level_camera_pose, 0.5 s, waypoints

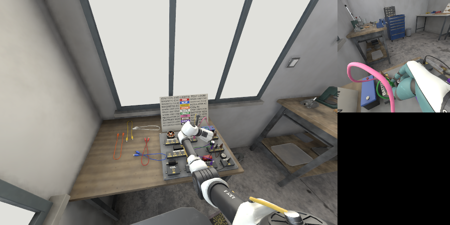R 293 635 554, 35 72 60, 86 -1 -50, 0, tips 16 36 124, 16 56 125, 7 46 62, -11 43 55, -23 42 51. Base. Camera 740, 0 62 78, 100 -1 0
R573659389535572560586499450000t500500500i500500500m500500500r500500500l500500500 B500500500

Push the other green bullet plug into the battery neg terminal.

R575666394535572560586500450001t503531485i506470484m500499500r501500500l501500499
